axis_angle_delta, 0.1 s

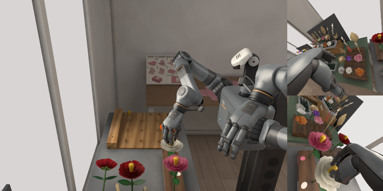R 433 162 260, 2 1 -100, 74 68 2, 11, tips 16 31 122, 25 58 124, 6 60 124, -14 43 57. L 296 477 473, 1 0 -100, -82 -58 -1, 96, tips 17 13 122, 29 -106 123, 6 -107 125, -18 -107 121. Base. Camera 594 1067 910, -3 -91 -42, -100 4 -1

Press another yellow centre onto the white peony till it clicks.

right position: 0.2 -0.1 -1.9; rotation: -0.58 0.81 -0.09 1.1; gripper: 0.0; thumb: 0.5 3.6 -1.7; index: -0.2 -2.0 -0.9; middle: 0.0 -1.9 -0.9; ring: 0.0 0.0 0.0
left position: 0.3 0.1 -0.1; rotation: -0.33 0.94 0.00 0.2
base: 0.0 0.0 0.0
